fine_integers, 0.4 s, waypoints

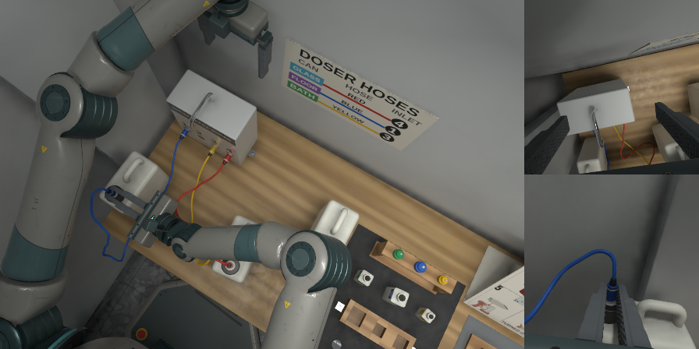R 358 360 1023, -8 96 -27, 100 8 -1, 15. L 753 241 1263, 0 0 -100, 0 -100 0, 128. Camera 422 -56 2000, 20 13 -97, 57 -82 0
35767,36031,102269,-13418,-14430,-10160,1459,75342,24145,126281,31403,20,-35,12800

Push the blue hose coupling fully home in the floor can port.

35769,36022,103869,-13445,-14433,-10093,0,75305,24110,126286,31414,13,-20,12800
